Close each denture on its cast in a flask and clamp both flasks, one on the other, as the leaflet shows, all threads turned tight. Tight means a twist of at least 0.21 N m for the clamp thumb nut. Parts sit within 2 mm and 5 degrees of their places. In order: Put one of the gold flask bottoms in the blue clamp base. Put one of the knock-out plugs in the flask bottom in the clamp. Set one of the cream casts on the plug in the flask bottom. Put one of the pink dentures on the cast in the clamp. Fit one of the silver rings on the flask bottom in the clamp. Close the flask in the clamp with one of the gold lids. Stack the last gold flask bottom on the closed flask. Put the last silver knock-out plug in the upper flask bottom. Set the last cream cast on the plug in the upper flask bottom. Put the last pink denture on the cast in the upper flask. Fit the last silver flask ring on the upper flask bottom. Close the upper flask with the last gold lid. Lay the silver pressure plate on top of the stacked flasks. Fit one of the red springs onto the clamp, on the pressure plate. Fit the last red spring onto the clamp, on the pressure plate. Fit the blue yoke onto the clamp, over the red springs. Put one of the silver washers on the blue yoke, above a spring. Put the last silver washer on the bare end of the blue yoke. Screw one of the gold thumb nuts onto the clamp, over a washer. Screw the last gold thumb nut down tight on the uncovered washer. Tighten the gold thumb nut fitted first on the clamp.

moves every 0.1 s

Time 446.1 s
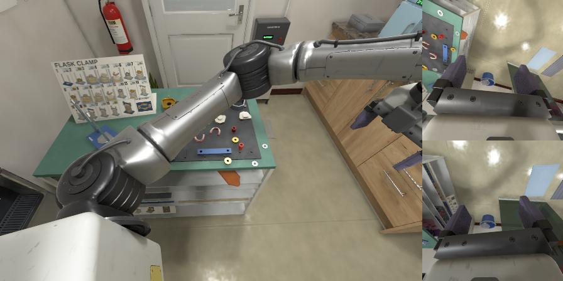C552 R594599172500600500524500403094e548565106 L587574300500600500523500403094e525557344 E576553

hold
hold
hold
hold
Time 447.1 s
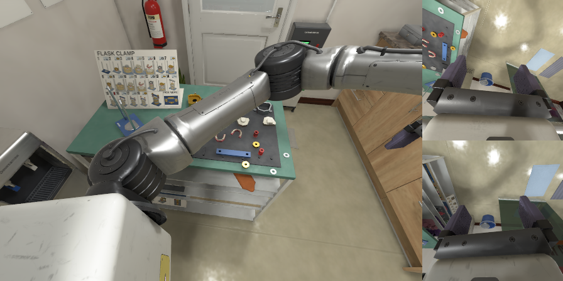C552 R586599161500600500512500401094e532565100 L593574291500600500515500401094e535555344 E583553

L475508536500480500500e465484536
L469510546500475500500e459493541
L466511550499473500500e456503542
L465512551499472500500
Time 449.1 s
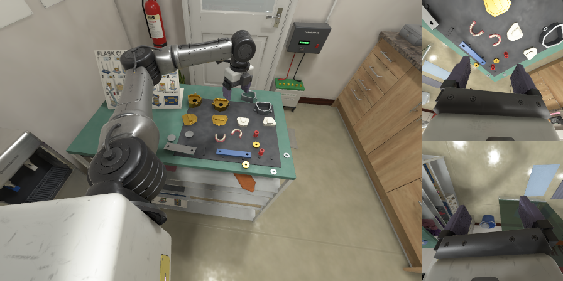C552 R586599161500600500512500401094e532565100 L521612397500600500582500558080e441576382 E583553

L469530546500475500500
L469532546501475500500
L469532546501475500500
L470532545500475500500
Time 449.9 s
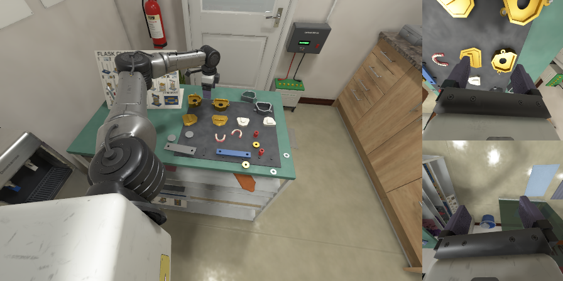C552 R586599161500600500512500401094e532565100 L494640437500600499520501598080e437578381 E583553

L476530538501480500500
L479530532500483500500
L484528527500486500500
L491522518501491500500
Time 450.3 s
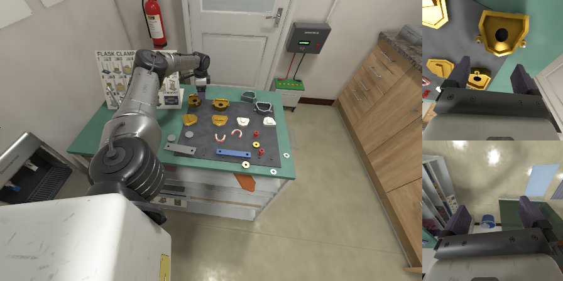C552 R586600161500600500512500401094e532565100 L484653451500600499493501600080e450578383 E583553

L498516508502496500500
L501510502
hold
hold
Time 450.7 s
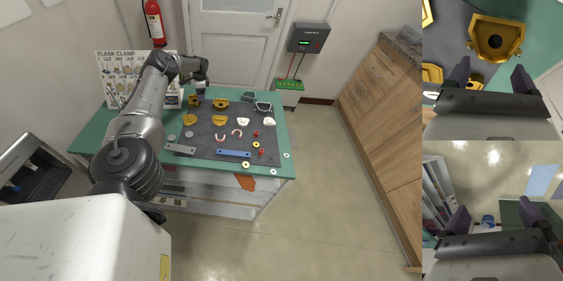C552 R586599161500600500512500401094e532565100 L483658453500600500489500599080e455579384 E583553

hold
hold
hold
hold
L500505499500499500500
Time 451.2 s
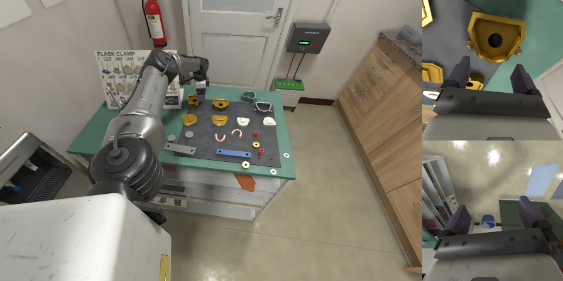C552 R586599161500600500512500401094e532565100 L483658453500600500490500599080e455579384 E583553

L500512499500498500500
L499519499500498500500
L499522500500498499500
L500519500
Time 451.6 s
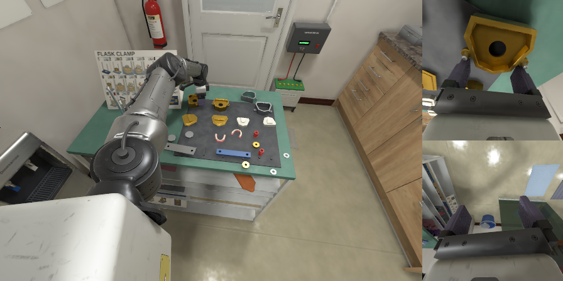C552 R586599161500600500512500401094e532565100 L483666453500600500486500599080e461581383 E583553

L500514500
L500508500
hold
hold
L500500500500500500460
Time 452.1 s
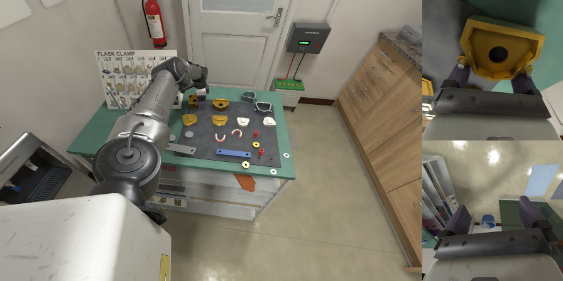C552 R586599161500600500512500401094e532565100 L483669453501600500486500599080e464584383 E583553

L500500500500500500460
L500500500500500500460
hold
L500500500500500500460
L500500500500500501460
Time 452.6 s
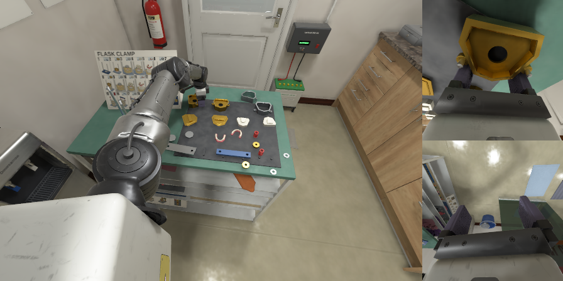C552 R586599161500600500512500401094e532565100 L483669453501600500486500599067e464584383 E583553

L500500500500500500490
L500500500500500500490
L500500500500500500490
hold
hold
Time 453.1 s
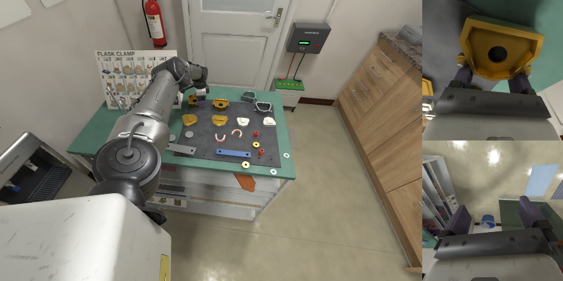C552 R586599161500600500512500401094e532565100 L483669453501600500486500599067e464584383 E583553

hold
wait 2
L500493500
L500484500e484492501
L500470500
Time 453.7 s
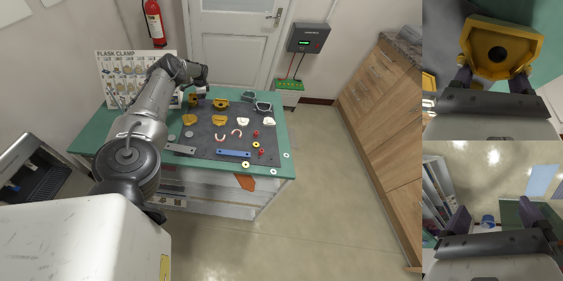C552 R586599161500600500512500401094e532565100 L483666453501600500487500599067e461582384 E583553

L499456501
L500446501
L500441500
Re499500500 L500439500e479489497
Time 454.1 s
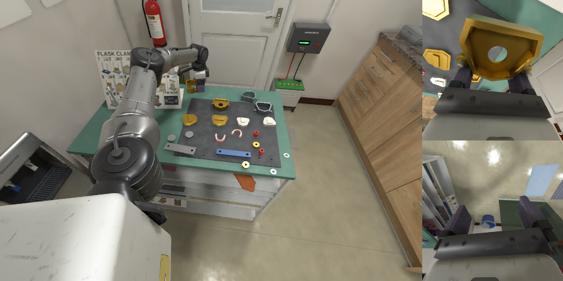C552 R586599161500600500512500401094e532565100 L483641453501600501486499599067e446576383 E583553

L499439500
L497440497499502501500
L492446490499507501500
L479469476499518500500
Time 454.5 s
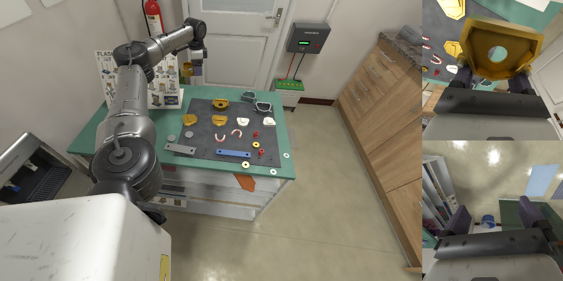C552 R586599161500600500512500401094e532565100 L481618451500600501491499600067e438572381 E583553

L466494463499528500500
L460514457499532501500e440502476
L462525457499532500500
L464530458498531500500
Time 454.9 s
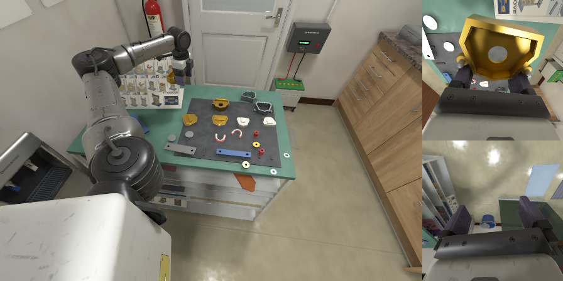C552 R586599161500600500512500401094e532565100 L464623433501600501539499592067e414573371 E583553

L463532459498531500500
L463532459499531501500
Re500500500 L463532459499530501500e462507467
L463532459499530500500
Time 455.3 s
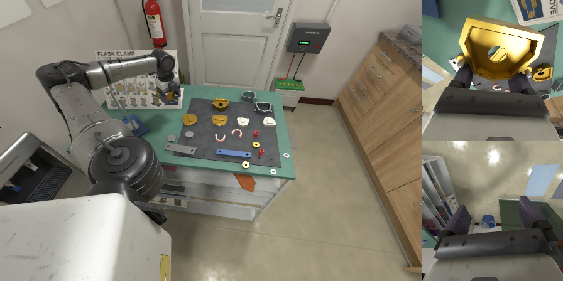C552 R586599161500600500512500401094e532565100 L450634418500600501571500570067e396574358 E583553

L464531460499530500500
L467527464500527500500
L472523469500523500500e481495475
L480516478499516500500e490486486
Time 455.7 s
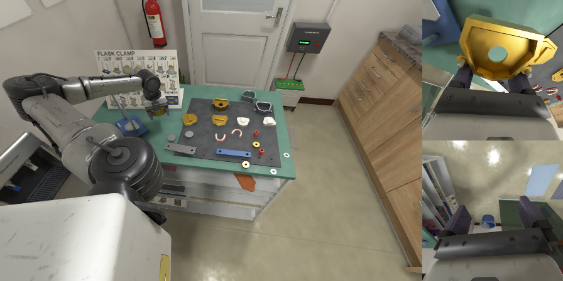C552 R586599161500600500512500401094e532565100 L435648401500600500594500533067e384575344 E583553

L487509487500510500500e497482495
L494504495500505500500e499489498
Le501496501
hold
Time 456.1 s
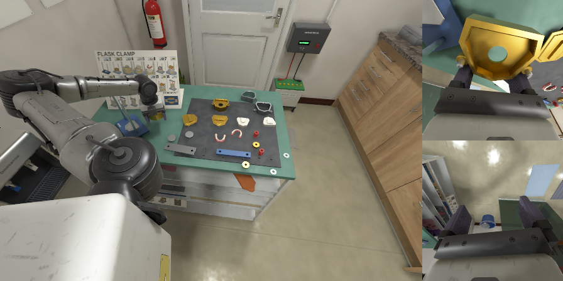C552 R586600161500600500512500401094e532565100 L432650398500600499596500527067e383570343 E583553

hold
B501499501
L500499500 B507498507
B519495518
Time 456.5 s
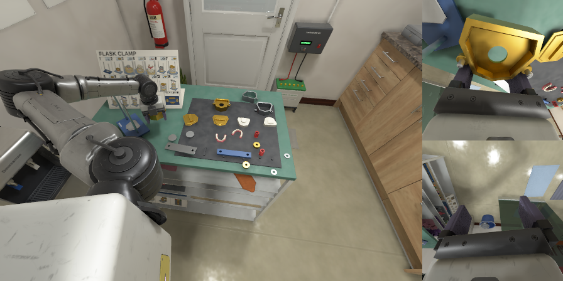C552 R585600161500600500512500401094e531565100 L432650398500600499596500527067e383570344 E583553

L502499501501500500500 B533491531
B545487541
B553484549
B557480553
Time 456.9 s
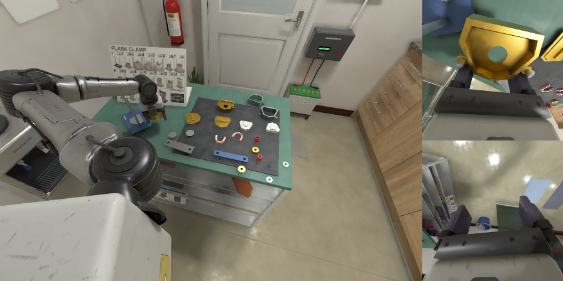C552 R586600161500600500512500401094e526565100 L432650398500600500596500527067e382570345 E583553

B556477554
B552477551
B545479545
B534482535
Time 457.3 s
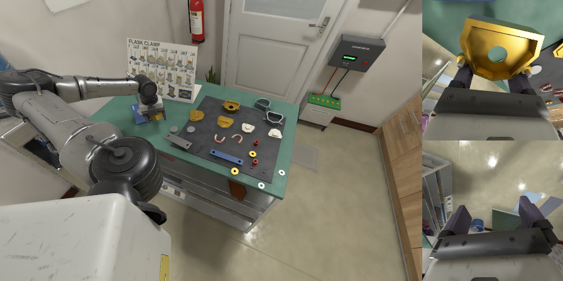C553 R586600161500600500512500401094e532565101 L433650398501600500596499527067e382570343 E583553

B522486524
B510493511
hold
hold
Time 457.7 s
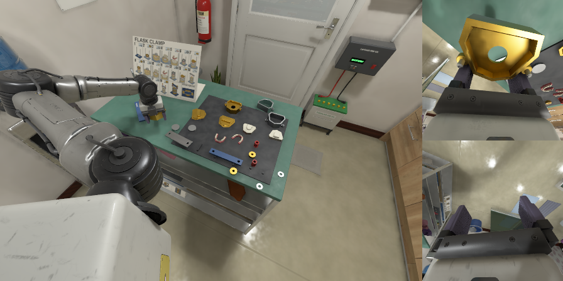C553 R586600161500600500512500401094e532565101 L432650398500600500596500527067e382570343 E583553

hold
L501500499
hold
hold
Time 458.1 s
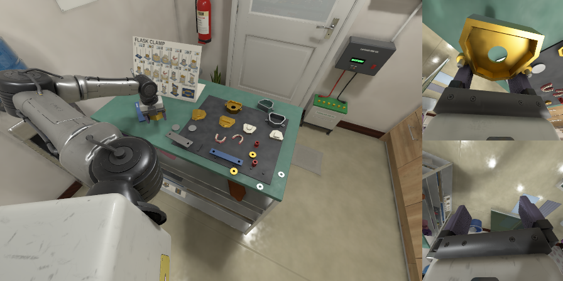C552 R586600161500600500512500401094e532565100 L433650398500600500596500527067e383570343 E583553

hold
hold
L494500499500503500500e499495498
L486501499500507500500e498490496
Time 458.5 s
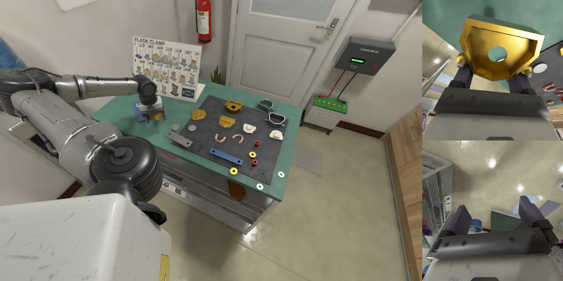C552 R586600161500600500512500401094e532565100 L431650398500600500597500524067e382569342 E583553

L473502499500514500500e497482493
L462503499500521500500e497474491
L452504499501527500500e500469493
L445504501501531500500e503470496
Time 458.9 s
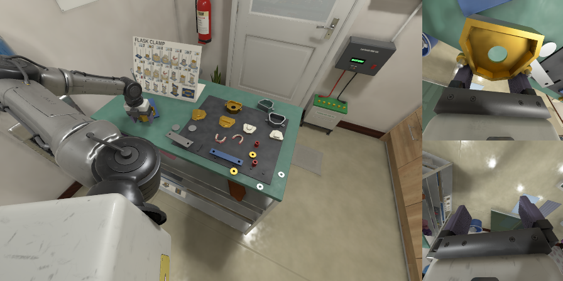C552 R586600161500600500512500401094e532565100 L413652398501600500599499490067e382560339 E583553

L442505505500534500500e505477500
L443505510500535501500e505490504
L446505519501536501500e503504506
L452505527501537500500e499522506
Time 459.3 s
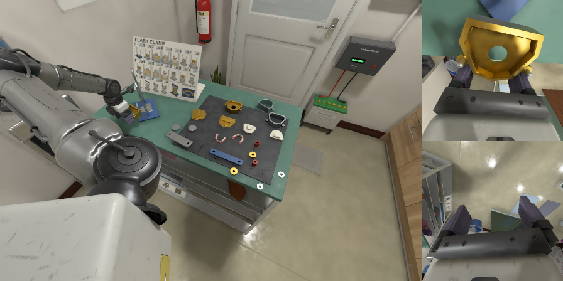C552 R586600161500600500512500401094e532565100 L389654404501600500581499441067e383555340 E583553

L463505538501536500500
L475506546501533501500
L491507550501528501500
L505508547501522500500
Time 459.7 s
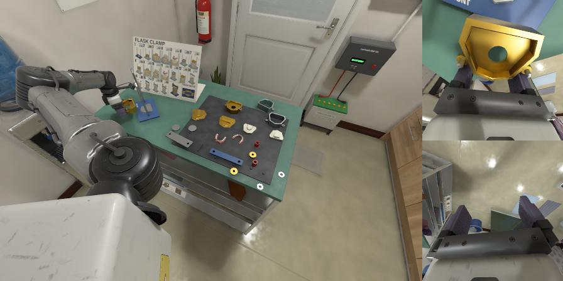C552 R586600161500600500512500401094e532565100 L381657423501600500547500412067e387572349 E583553

L520509534500513500500
L528510521500505501500
L523511511
L512510505
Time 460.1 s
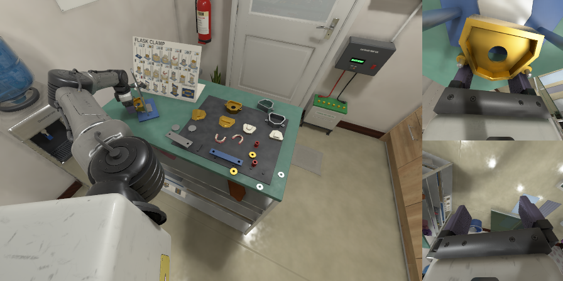C552 R586600161500600500512500401094e532565100 L390662431500600500539500408067e395579358 E583553

L504505502
hold
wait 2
L500500500
hold
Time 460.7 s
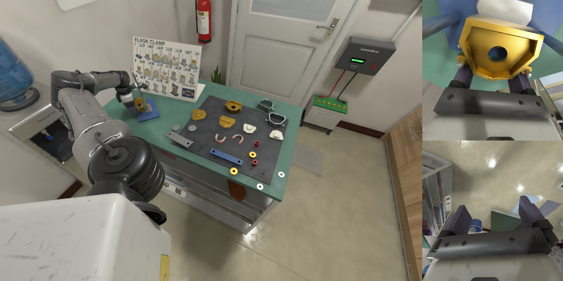C552 R586600161500600500512500401094e532565100 L390663431500600500540500408067e396581358 E583553

hold
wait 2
L507500502
L513500504
L516500506500499500500
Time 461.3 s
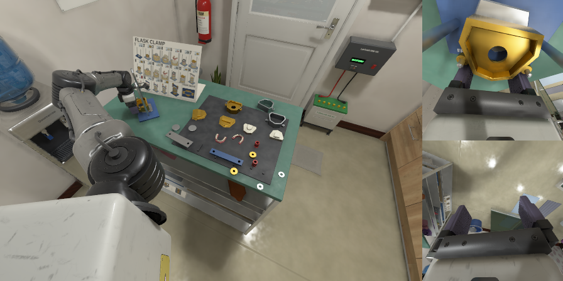C552 R586600161500600500512500401094e532565100 L393663432500600500540500408067e397580359 E583553

L515500506
L509500503
L503501501
L500505500
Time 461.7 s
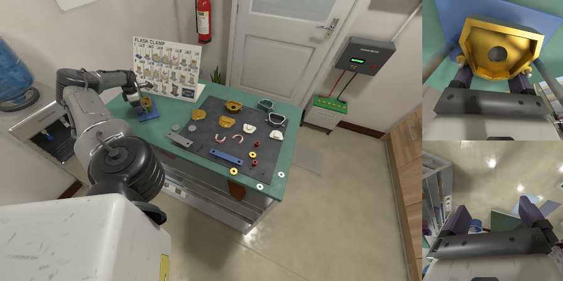C552 R586600161500600500512500401094e532565100 L397663434500600500540500409067e399581361 E583553

L500509500
L500510500
L500509500
hold
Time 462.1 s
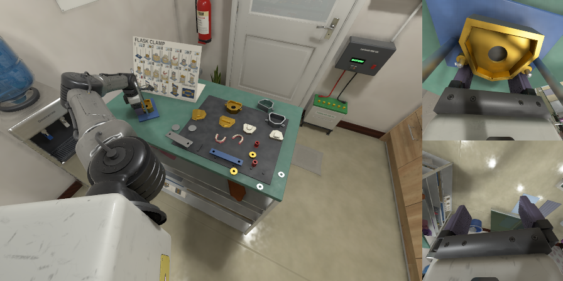C552 R586600161500600500512500401094e532565100 L397667434500600500541500409067e400584361 E583553

hold
hold
L500501500500500500510
L500501500500500500509
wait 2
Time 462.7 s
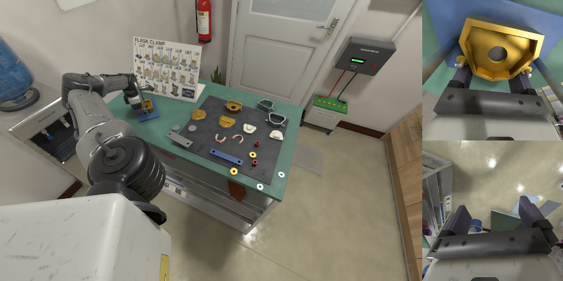C552 R586600161500600500512500401094e532565100 L397668434500600500540500409074e400584361 E583553

hold
hold
hold
hold
L498494499
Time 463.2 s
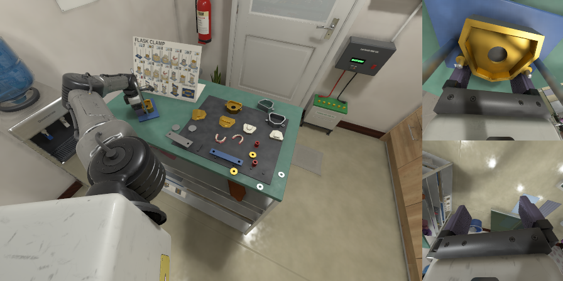C552 R586600161500600500512500401094e532565100 L397668434500600500540500409076e400584361 E583553

L494488497
L481486491
L471486483501500499480
L473482472501500498500
